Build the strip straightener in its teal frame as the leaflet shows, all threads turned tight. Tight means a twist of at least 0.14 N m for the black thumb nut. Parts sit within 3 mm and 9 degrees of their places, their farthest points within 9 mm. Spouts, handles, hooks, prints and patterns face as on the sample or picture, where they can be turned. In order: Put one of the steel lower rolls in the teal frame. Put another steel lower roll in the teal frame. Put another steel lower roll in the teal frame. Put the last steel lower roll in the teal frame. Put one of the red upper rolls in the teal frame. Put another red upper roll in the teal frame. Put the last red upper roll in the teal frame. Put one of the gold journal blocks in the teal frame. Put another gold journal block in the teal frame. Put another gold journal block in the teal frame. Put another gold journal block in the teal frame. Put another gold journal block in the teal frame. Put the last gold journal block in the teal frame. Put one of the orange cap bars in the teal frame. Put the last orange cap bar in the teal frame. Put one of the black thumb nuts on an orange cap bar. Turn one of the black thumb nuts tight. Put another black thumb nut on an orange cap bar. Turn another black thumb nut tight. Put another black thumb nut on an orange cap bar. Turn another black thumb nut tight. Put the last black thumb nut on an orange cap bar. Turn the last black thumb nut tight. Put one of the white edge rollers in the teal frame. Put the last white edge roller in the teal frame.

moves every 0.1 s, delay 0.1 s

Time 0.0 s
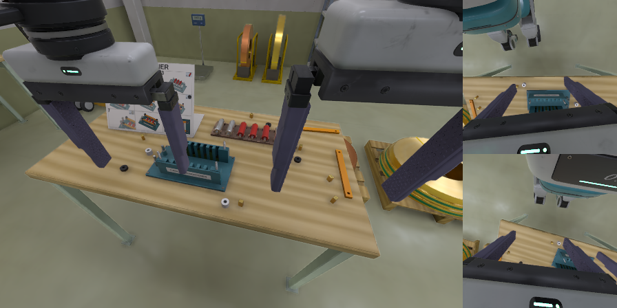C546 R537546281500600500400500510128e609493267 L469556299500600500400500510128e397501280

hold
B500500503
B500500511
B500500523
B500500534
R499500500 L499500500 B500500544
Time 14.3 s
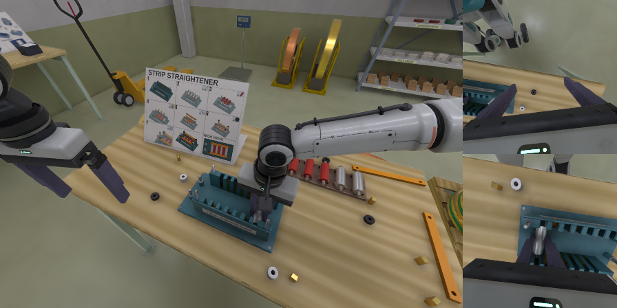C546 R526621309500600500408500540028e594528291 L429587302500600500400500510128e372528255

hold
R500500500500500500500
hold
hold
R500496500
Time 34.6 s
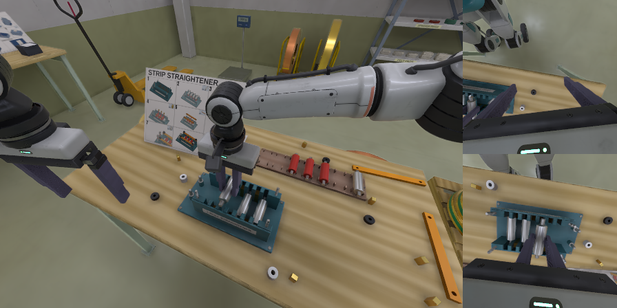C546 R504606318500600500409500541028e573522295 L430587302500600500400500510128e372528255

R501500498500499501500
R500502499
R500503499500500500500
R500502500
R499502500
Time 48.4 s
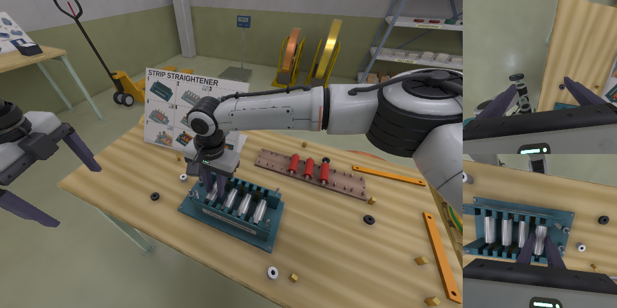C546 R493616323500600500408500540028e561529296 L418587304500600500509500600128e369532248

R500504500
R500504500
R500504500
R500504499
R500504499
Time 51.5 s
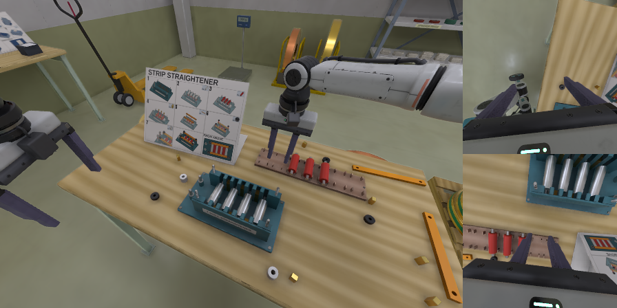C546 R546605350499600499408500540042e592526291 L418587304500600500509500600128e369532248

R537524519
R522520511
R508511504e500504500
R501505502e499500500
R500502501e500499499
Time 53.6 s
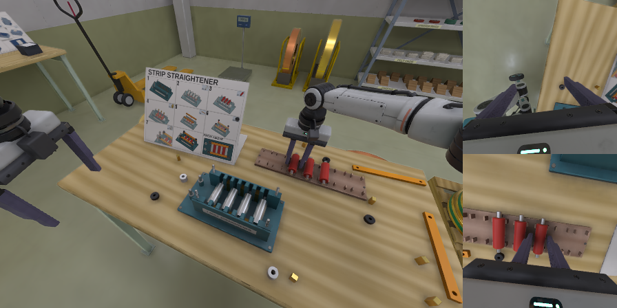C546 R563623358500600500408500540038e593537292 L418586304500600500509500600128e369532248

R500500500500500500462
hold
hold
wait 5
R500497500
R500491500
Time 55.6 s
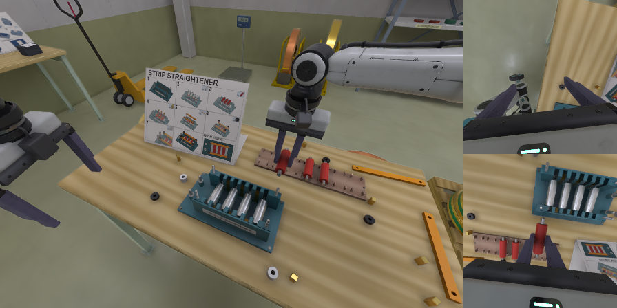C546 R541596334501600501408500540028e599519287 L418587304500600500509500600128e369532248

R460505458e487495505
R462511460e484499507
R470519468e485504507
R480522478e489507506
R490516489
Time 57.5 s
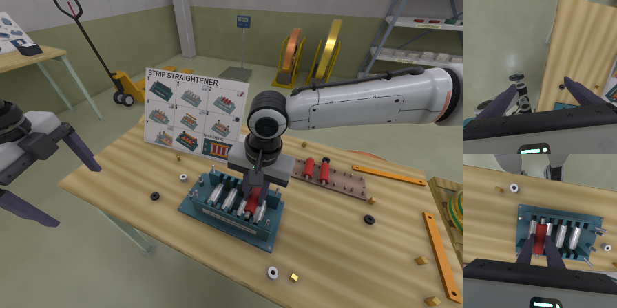C546 R521607311500600500408500540028e590520291 L418587304500600500509500600128e369532248

R500504500
R500505500
R500505500
R500505500
R500505500
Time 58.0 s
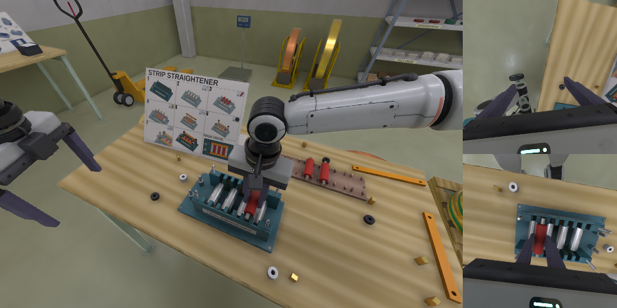C546 R521610311500600500408500540028e590522291 L418587304500600500509500600128e369532248

R500505500
R500505500
R500505499
R500505499
R500505500
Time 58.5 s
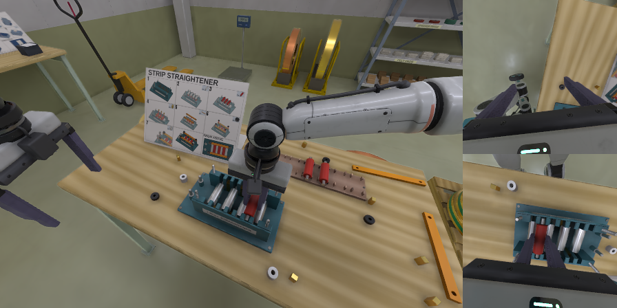C546 R521613311500600500408500540028e590523292 L418587304500600500509500600128e369532248

R500505500500500500510
R500503500500500501508
hold
hold
hold
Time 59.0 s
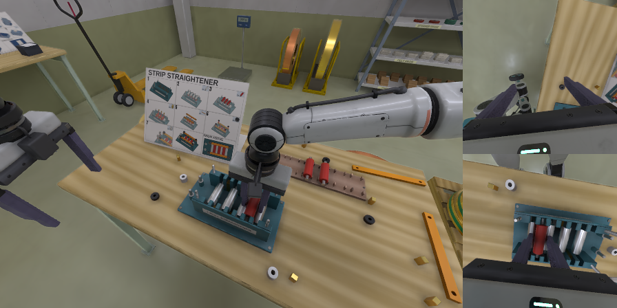C546 R521615311499600500408499540036e590525292 L418587304500600500509500600128e369532248

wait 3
R500496500
R500489500
R501475502
R505464504500500499506e505479494
R516464512e512480491
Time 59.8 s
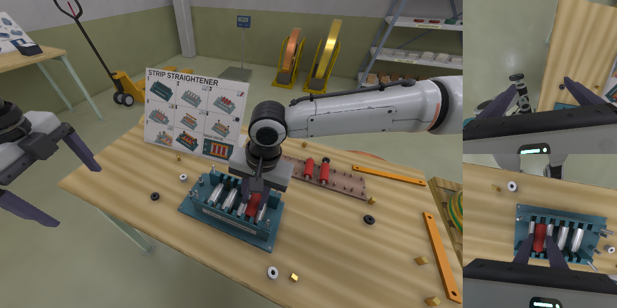C546 R521609312499600500409499540036e591522291 L418587304500600500509500600128e369532248

R528470521e519488489
R539483529e524497488
R546494535e524504489
R549500537e521508491
R548504537e516508493
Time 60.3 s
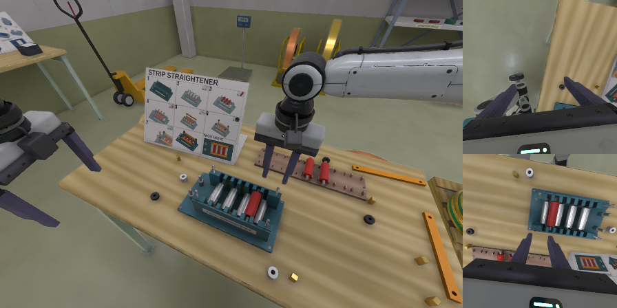C546 R538596324500600500408500540042e601517285 L418587304500600500509500600128e369532248

R547511536e511510496
R546518535e508514498
R545525534e504518501
R541530531e500519503
R533530526501499500500
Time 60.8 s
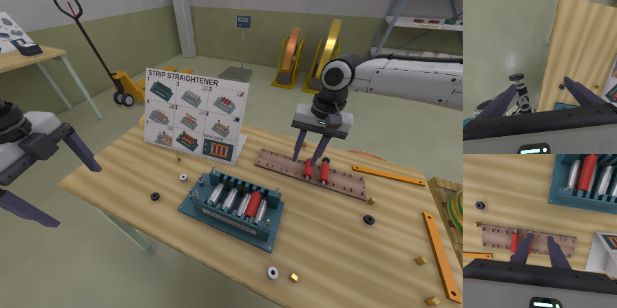C546 R564604344500600499409500540042e607525284 L418587304500600500509500600128e369532248

R525526520
R514517511
R504507504
R499502502
hold
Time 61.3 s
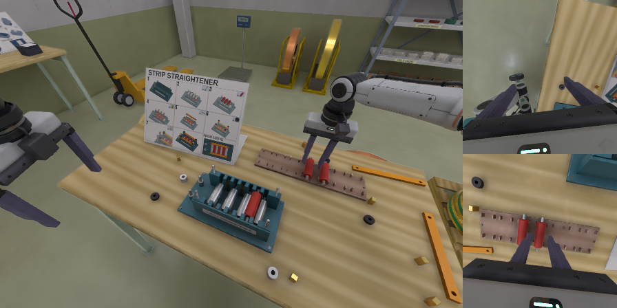C546 R575615353499600500408499540042e605532285 L418587304500600500509500600128e369532248

R500501500
hold
hold
hold
hold
R500505500
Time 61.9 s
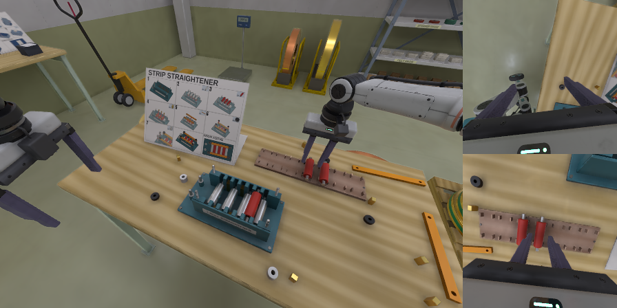C546 R575615353500600500408500540042e605532286 L418587304500600500509500600128e369532248

R500511500
R500516499
R500517499
R500513500
R500508500
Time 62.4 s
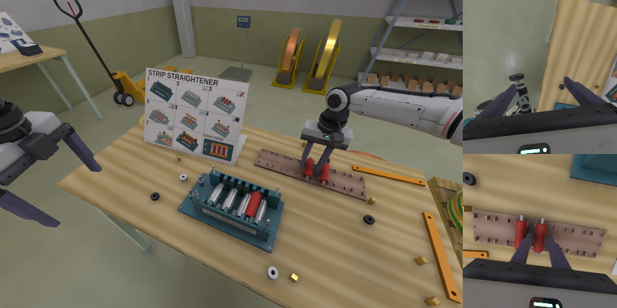C546 R575622353500600500408500540042e605535286 L418587304500600500509500600128e369532248

R500504500
hold
hold
R500500500500501500460
R499500500500501500460
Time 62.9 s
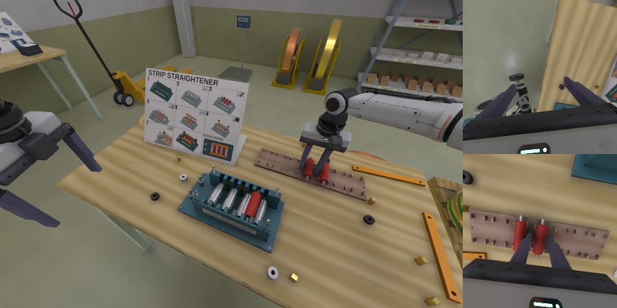C546 R575624353500600500408500540042e605537286 L418587304500600500509500600128e369532248

R499500500500500500460
R500500500
R500500500500500500462
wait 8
R499500501
hold
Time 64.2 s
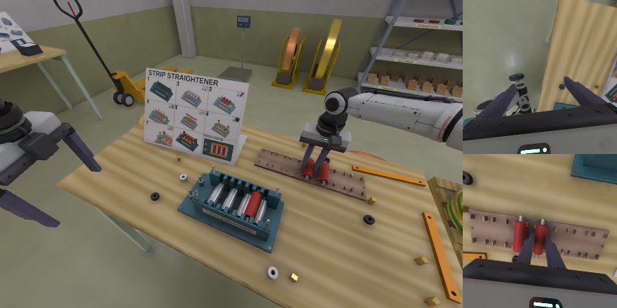C546 R575624353500600500408500540028e604537286 L418587304500600500509500600128e369532248

hold
R499497500
R499492500
R498481500e501487499
R496470498
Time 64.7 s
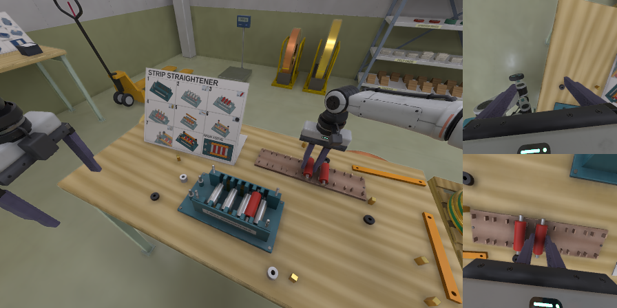C546 R575621353500600500408500540028e604536286 L418587304500600500509500600128e369532248

R487461492
R476458487
R466462481
R459468477
R455477475e490482503
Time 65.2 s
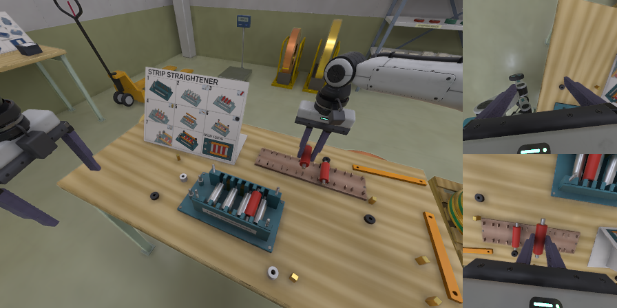C546 R562601346500600501408500540028e606524284 L418586304500600500509500600128e369532248

R452485473e486483505
R450493472
R449498472
R449501472
R449503472
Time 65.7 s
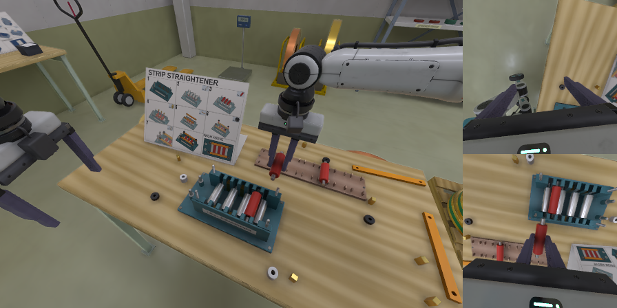C546 R535596331500600500408500540028e598518287 L418587304500600500509500600128e369532248

R450509472e470499511
R454515474e469501510
R464519480
R475519486
R487512493
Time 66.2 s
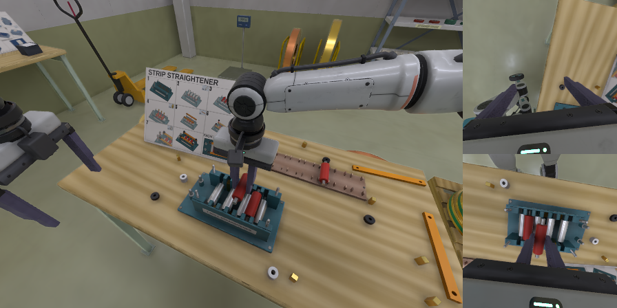C546 R512603317500600500408500540028e582519293 L418587304500600500509500600128e370532248

R496506498
R499502500
hold
R500500500
hold
hold
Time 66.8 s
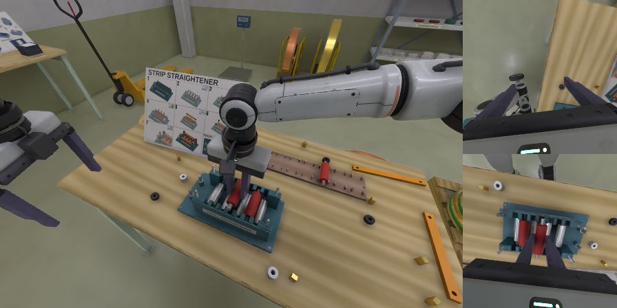C546 R509606316500600500408500540028e579521294 L418587304500600500509500600128e369532248

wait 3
R501500500
R502501500500501499500
R501502500
R500502500
R500503500
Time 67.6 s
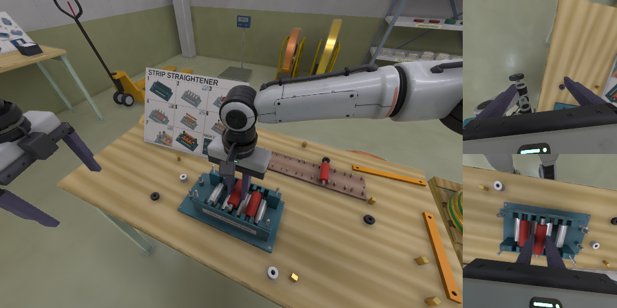C546 R510607316501600500409500541028e579521294 L418587304500600500509500600128e369532248

R500504499
R500505499
R500506500
R500505501
R500505500
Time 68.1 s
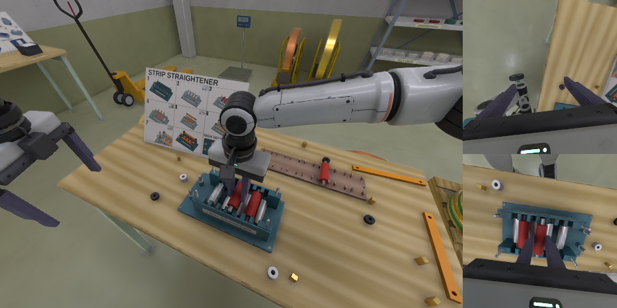C546 R510610316501600500409501541028e579522294 L418587304500600500509500600128e369532248

R500505500
R500505500
R500505500
R500505500
R500505500
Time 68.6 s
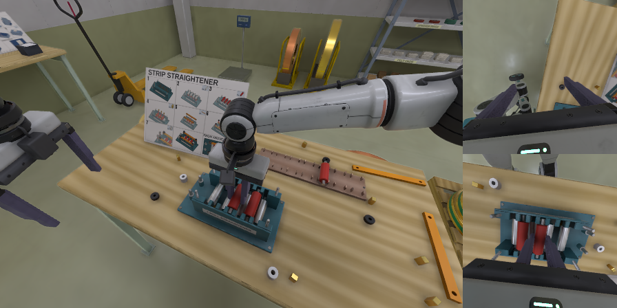C546 R510613316501600500409500541028e578524295 L418587304500600500509500600128e369532248

R500505500500500500510
R500503500500500500508
R500501500
hold
hold
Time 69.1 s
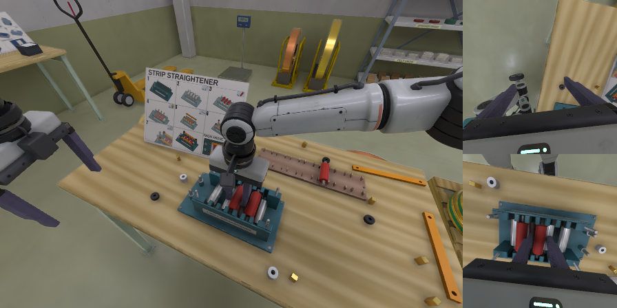C546 R510615316500600500409500541038e578526295 L418587304500600500509500600128e369532248

hold
hold
hold
R500496500
R500490500
R502478500e504486497
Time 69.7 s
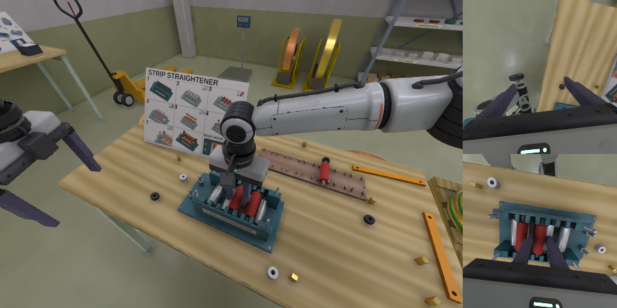C546 R510613316501600500409500541036e578525295 L418587304500600500509500600128e369532248

R506468502500500500506e508481495
R519467508e517483493
R533473513e528487490
R546483518499499500500e535494488
R554494521e538501486
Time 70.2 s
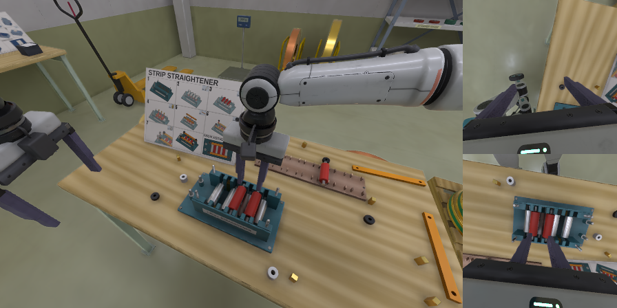C546 R520598321500600500409500541042e586517292 L418587304500600500509500600128e369532248

R557499523e535504486
R557500523500500500500e532503485
R557501523
R557502523
R556508523
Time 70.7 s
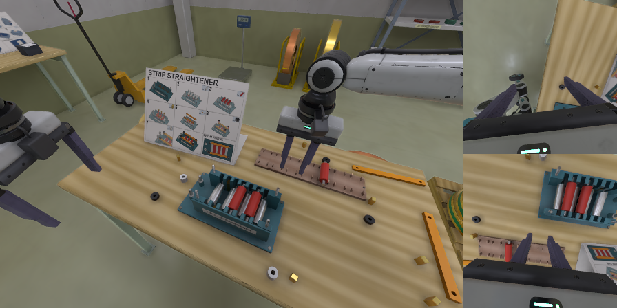C546 R552598333499600500408500540042e605519283 L418587304500600500509500600128e369532248

R555515522
R552522521e512512493
R549527520e508514496
R540528516e504514499
R530526512
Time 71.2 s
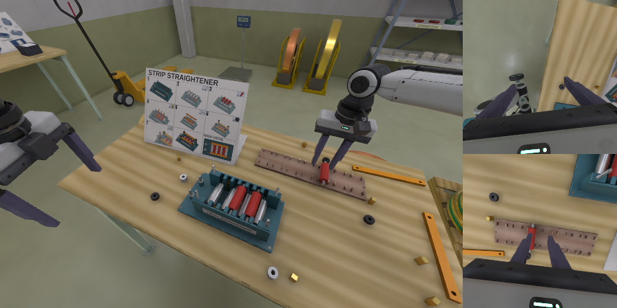C546 R581609345500600499408500540042e614526279 L418587304500600500509500600128e369532248

R516516507
R505507503
R500502501
R500502500500499500500
hold
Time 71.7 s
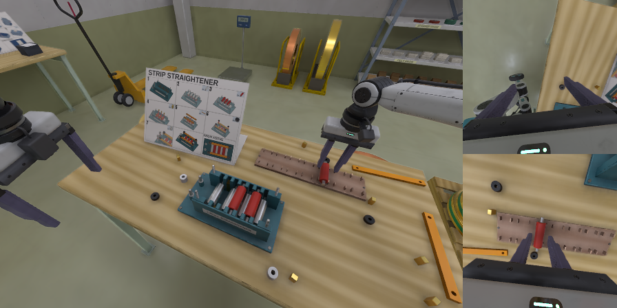C546 R587615347500600500408500540042e614531279 L418587304500600500509500600128e369532248

hold
hold
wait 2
R500505500
R500510500
R500515500
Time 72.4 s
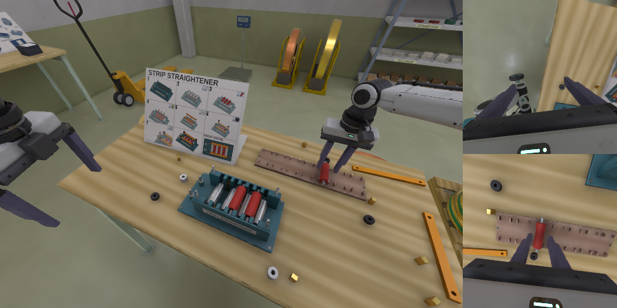C546 R587617347500600499408500539042e614531279 L418587304500600500509500600128e369532248

R500517500
R501514500
R500508500
R499504500
hold
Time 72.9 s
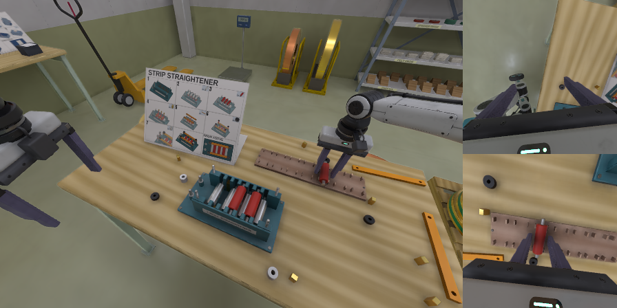C546 R587623347500600499408500539042e613535280 L418587304500600500509500600128e369532248

R500501500500501500500
R500500500500501500460
R500500500500500500460
R500500500500500500460
R500500500500500500467
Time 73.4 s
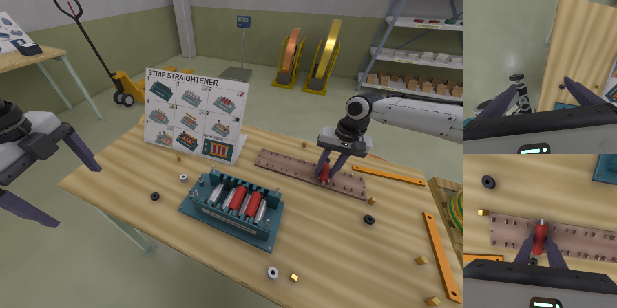C546 R587624347500600499408500540028e613535280 L418587304500600500509500600128e369532248

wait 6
R500497500
R499492500
R498480500
R496469499
R486460496e501478497
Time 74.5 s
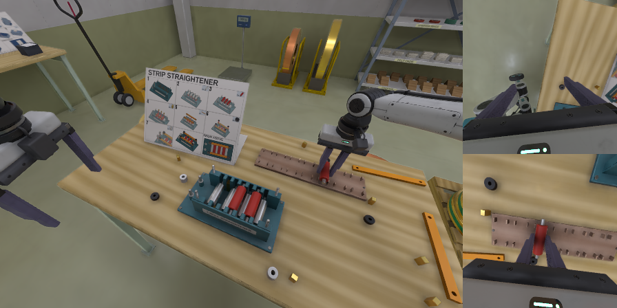C546 R587620347500600499408500540028e614534280 L418587304500600500509500600128e369532248

R473458492e497477500
R461461489e493479502
R454467486e489482505
R450476485e485485508
R447485484e482488510
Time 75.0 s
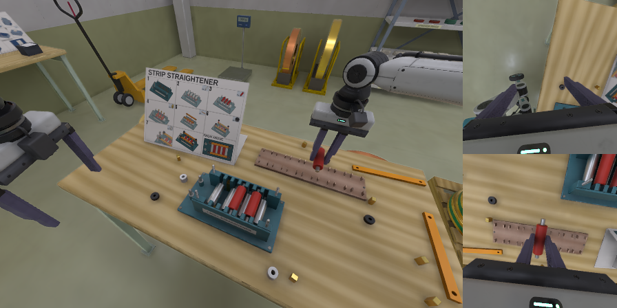C546 R570599342500600500408500540028e611522280 L418587304500600500509500600128e369532248

R445493484e478493513
R444498483e475495514
R444500483e472496514
R444499483e469496514
R444499483e466496513
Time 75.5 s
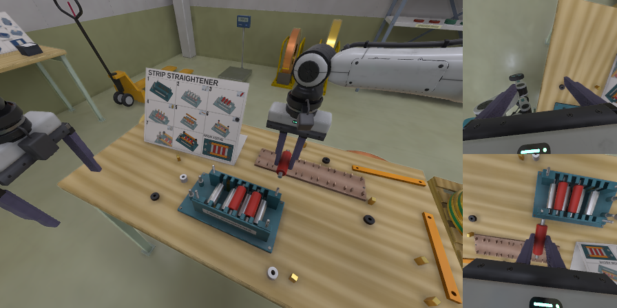C546 R540596333500600500408501540028e598518287 L418587304500600500509500600128e369532248

R444500484
R444503484
R446508484
R454517486e462508508
R464522490e470509505
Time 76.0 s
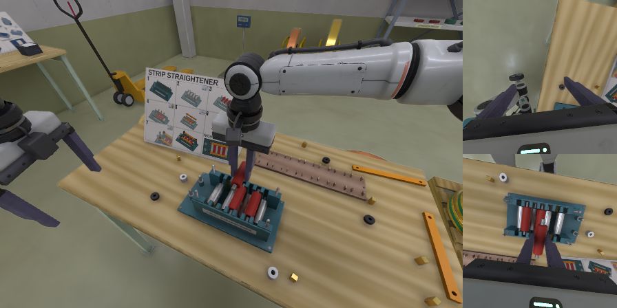C546 R509598324500600499408501540028e577518294 L418587304500600500509500600128e369532248

R479518494
R493510497
R499503500
R500501500
R499501500
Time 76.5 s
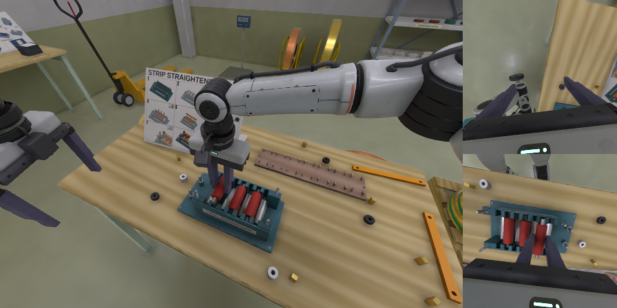C546 R499606321500600500408500540028e568522296 L418587304500600500509500600128e369532248

hold
hold
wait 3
R501499500
R501500500
R501502500501501500500
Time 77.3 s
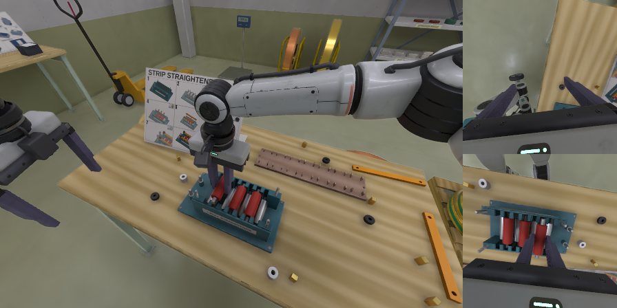C546 R499606321500600500408500540028e568522296 L418587304500600500509500600128e369532248

R500503500
R500503500500500500500
R500503499
R500504500
R500504500
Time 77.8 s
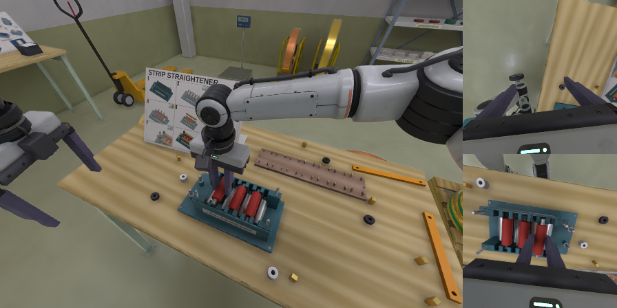C546 R499608321500600500409500541028e568523296 L418587304500600500509500600128e369532248

R500505500
R500505500
R500505500
R500505500
R500505500
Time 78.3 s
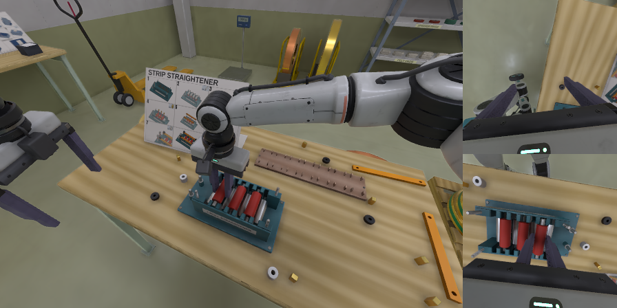C546 R499612321500600500409500540028e567525296 L418587304500600500509500600128e369532248

R500504500
R500504500
R500505500500500500510
R500503500500500500508
R500501499
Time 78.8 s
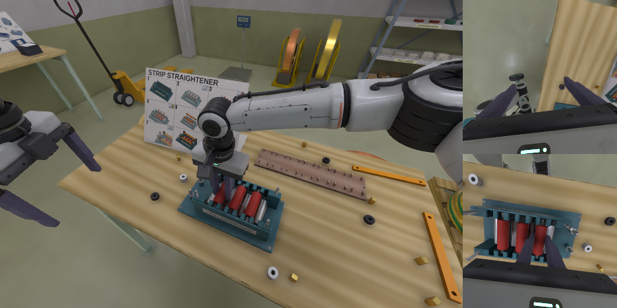C546 R499615321500600500409500540028e567527296 L418587304500600500509500600128e369532248

hold
hold
hold
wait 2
R500496500
R500490500
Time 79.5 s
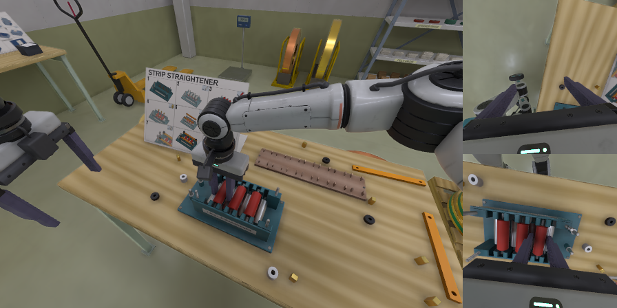C546 R499615321500600500409500540036e567527296 L418587304500600500509500600128e369532248

R501478499500499500500
R504467496500496500489e507478496
R513462485500488500500
R523464474500479500500
R532476464499471499500
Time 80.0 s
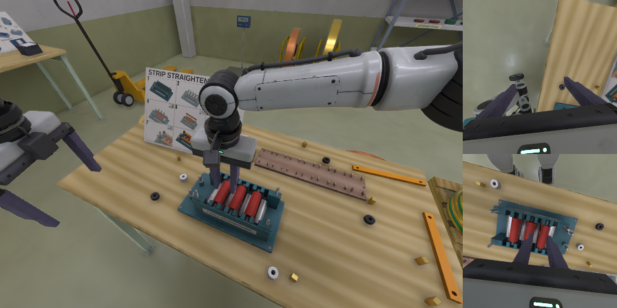C546 R503599316500600501404499528025e572518295 L418587304500600500509500600128e370532248

R537488457499465499500
R540497454499463500500
R541504454499463500500e543500484
R539514455499464499500
R537523457499465499500
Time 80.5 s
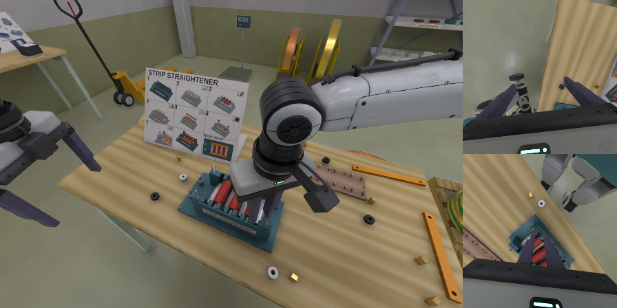C546 R523596293499600501407500463025e595515287 L418587304500600500509500600128e369532248

R534532460499468499500
R531537464499471499500
R526538470499476499500
R519534477499482499500
R511523487499490499500
